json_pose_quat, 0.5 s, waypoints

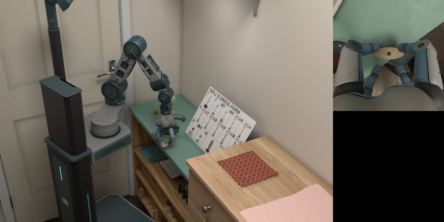R 335 -161 44, 0 1 -100, -96 28 0, 65, tips 0 -42 157, 42 0 157, 0 42 157, -42 0 157. Base. Camera -1000 -1467 1300, 62 60 -50, 70 -71 0
{"arm": {"position": [0.335, -0.161, 0.044], "rotation": [0.002, -0.601, 0.799, 0.002], "gripper": 0.065, "thumb": [0.000, -0.042, 0.157], "index": [0.042, 0.000, 0.157], "middle": [0.000, 0.042, 0.157], "ring": [-0.042, 0.000, 0.157]}, "base": [0.000, 0.000, 0.000]}

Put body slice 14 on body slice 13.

{"arm": {"position": [0.335, -0.162, 0.019]}}
